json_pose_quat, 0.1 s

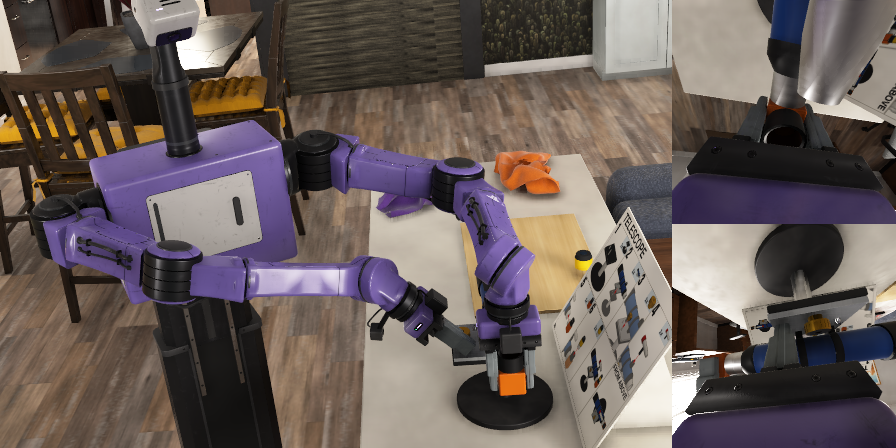R 457 342 156, 31 65 -69, -90 44 1, 0. L 607 341 174, 0 1 -100, 44 90 1, 46. Base. Camera 1678 -300 1064, -85 30 -43, 38 92 -12
{"right": {"position": [0.457, 0.342, 0.156], "rotation": [0.330, -0.487, 0.781, 0.210], "gripper": 0.000}, "left": {"position": [0.607, 0.341, 0.174], "rotation": [0.000, 0.224, 0.975, 0.005], "gripper": 0.046}, "base": [0.000, 0.000, 0.000]}

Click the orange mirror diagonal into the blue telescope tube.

{"right": {"position": [0.454, 0.344, 0.146], "rotation": [0.324, -0.489, 0.784, 0.203]}, "left": {"position": [0.607, 0.343, 0.174], "rotation": [-0.003, 0.222, 0.975, 0.004], "gripper": 0.036}, "base": [0.000, 0.000, 0.001]}
